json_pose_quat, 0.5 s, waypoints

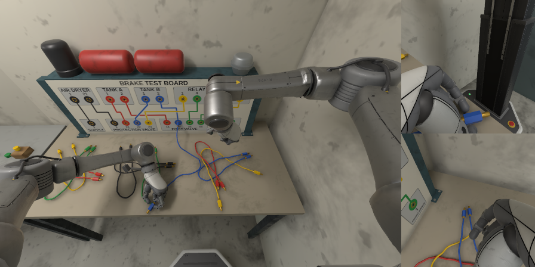R 553 -79 243, 44 35 -83, 0 -92 -39, 36, tips 13 14 126, 16 86 127, 7 47 80, -11 44 71. L 359 206 11, -49 28 -83, 49 87 0, 12, tips 17 -31 122, 18 -71 123, 7 -47 80, -11 -43 71. Base. Head -1 47. Camera 136 0 702, 68 -1 -73, -1 -100 0
{"right": {"position": [0.553, -0.079, 0.243], "rotation": [0.196, -0.954, 0.046, -0.221], "gripper": 0.036, "thumb": [0.013, 0.014, 0.126], "index": [0.016, 0.086, 0.127], "middle": [0.007, 0.047, 0.080], "ring": [-0.011, 0.044, 0.071]}, "left": {"position": [0.359, 0.206, 0.011], "rotation": [0.286, -0.243, -0.924, -0.075], "gripper": 0.012, "thumb": [0.017, -0.031, 0.122], "index": [0.018, -0.071, 0.123], "middle": [0.007, -0.047, 0.080], "ring": [-0.011, -0.043, 0.071]}, "base": [0.000, 0.000, 0.000], "head": [-0.011, 0.821]}

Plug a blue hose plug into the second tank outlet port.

{"right": {"thumb": [0.013, 0.015, 0.126], "index": [0.016, 0.087, 0.127]}, "left": {"position": [0.359, 0.206, 0.007], "rotation": [0.285, -0.243, -0.924, -0.076], "gripper": 0.010, "thumb": [0.017, -0.030, 0.122], "index": [0.019, -0.066, 0.123]}}
